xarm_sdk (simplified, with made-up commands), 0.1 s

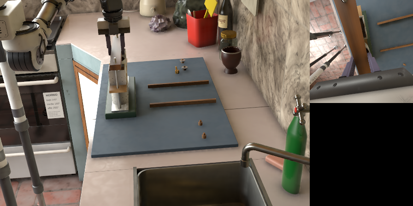R 558 28 209, 0 0 -100, 100 -1 0, 35. Base. Camera 641 -1421 767, 3 88 -48, 100 -6 -6
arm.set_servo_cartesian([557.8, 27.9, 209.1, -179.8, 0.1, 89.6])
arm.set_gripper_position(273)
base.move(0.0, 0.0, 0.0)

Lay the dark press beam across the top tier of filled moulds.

arm.set_servo_cartesian([557.8, 27.9, 204.1, -179.8, 0.1, 89.6])
arm.set_gripper_position(205)
base.move(-0.1, 0.0, 0.0)
